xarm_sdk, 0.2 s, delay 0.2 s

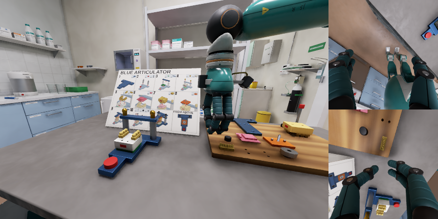R 395 -272 89, 0 1 -100, -92 39 0, 21, tips 0 -19 146, 12 18 147, -12 18 147. L 398 227 232, 0 0 -100, 0 -100 0, 126, tips 0 75 145, 12 -74 147, -12 -74 147. Base. Head -24 14. Camera 193 -38 207, 88 -39 -25, -41 -91 0
right.set_servo_cartesian([395.4, -271.7, 89.5, 179.7, 0.2, -112.8])
right.set_gripper_position(138)
right.move_thumb(0.0, -19.4, 145.5)
right.move_index(11.5, 18.2, 147.2)
right.move_middle(-11.5, 18.2, 147.0)
left.set_servo_cartesian([397.9, 227.4, 231.9, 179.9, 0.1, 0.2])
left.set_gripper_position(850)
left.move_thumb(0.0, 75.1, 145.4)
left.move_index(11.5, -74.1, 146.5)
left.move_middle(-11.5, -74.1, 146.5)
base.move(0.0, 0.0, 0.0)
head.move(-24.0, 14.3)

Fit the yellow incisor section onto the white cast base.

right.set_servo_cartesian([374.2, -314.0, 70.3, 179.8, 0.0, -129.1])
right.set_gripper_position(139)
right.move_thumb(0.0, -19.3, 145.6)
right.move_index(11.5, 18.3, 147.2)
right.move_middle(-11.5, 18.3, 146.9)
left.set_servo_cartesian([397.9, 227.5, 231.9, 179.9, 0.1, 0.2])
base.move(-0.1, 0.1, 0.0)
